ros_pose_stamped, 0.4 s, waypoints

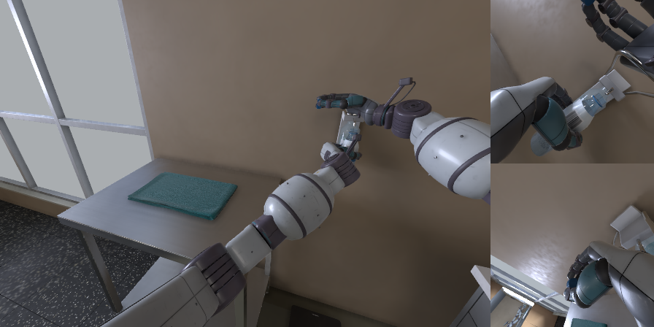R 994 24 434, -13 99 -1, 99 13 0, 21, tips 22 36 153, 30 76 153, 6 80 154. L 1057 -97 243, 76 -61 -22, -62 -78 4, 53, tips 20 -20 153, 30 -92 154, 5 -94 154. Camera 207 30 564, 85 30 -44, 33 -94 0
right_pose: {position: {x: 0.9940, y: 0.0244, z: 0.4345}, orientation: {x: -0.469, y: -0.534, z: -0.462, w: 0.531}}
right_gripper: {position: 0.0209}
right_thumb: {thumb_x: 0.0223, thumb_y: 0.0364, thumb_z: 0.1527}
right_index: {index_x: 0.0303, index_y: 0.0758, index_z: 0.1535}
right_middle: {middle_x: 0.0063, middle_y: 0.0795, middle_z: 0.1539}
left_pose: {position: {x: 1.0569, y: -0.0971, z: 0.2433}, orientation: {x: 0.743, y: -0.245, z: 0.584, w: 0.220}}
left_gripper: {position: 0.0525}
left_thumb: {thumb_x: 0.0204, thumb_y: -0.0197, thumb_z: 0.1530}
left_index: {index_x: 0.0299, index_y: -0.0918, index_z: 0.1543}
left_middle: {middle_x: 0.0054, middle_y: -0.0935, middle_z: 0.1542}

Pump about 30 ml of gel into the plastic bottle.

right_pose: {position: {x: 0.9946, y: 0.0235, z: 0.4213}, orientation: {x: -0.466, y: -0.533, z: -0.463, w: 0.534}}
right_gripper: {position: 0.0050}
right_thumb: {thumb_x: 0.0243, thumb_y: 0.0609, thumb_z: 0.1446}
right_index: {index_x: 0.0292, index_y: 0.0623, index_z: 0.1485}
right_middle: {middle_x: 0.0062, middle_y: 0.0690, middle_z: 0.1499}
left_pose: {position: {x: 1.0574, y: -0.0971, z: 0.2430}, orientation: {x: 0.743, y: -0.244, z: 0.584, w: 0.220}}
left_gripper: {position: 0.0379}
left_thumb: {thumb_x: 0.0214, thumb_y: -0.0378, thumb_z: 0.1501}
left_index: {index_x: 0.0297, index_y: -0.0796, index_z: 0.1523}
left_middle: {middle_x: 0.0055, middle_y: -0.0883, middle_z: 0.1531}
